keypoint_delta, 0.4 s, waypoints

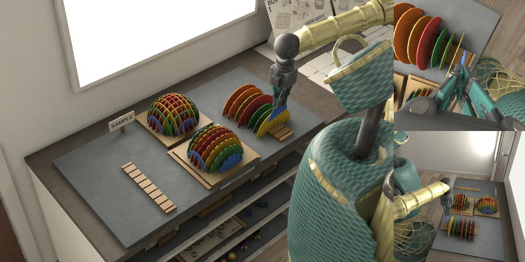R 292 1134 1407, 0 100 0, 72 0 -70, 2. Base. Camera 2063, 0 67 74, 100 0 0

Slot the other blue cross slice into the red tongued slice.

R446493478501500490502500510 B500500500
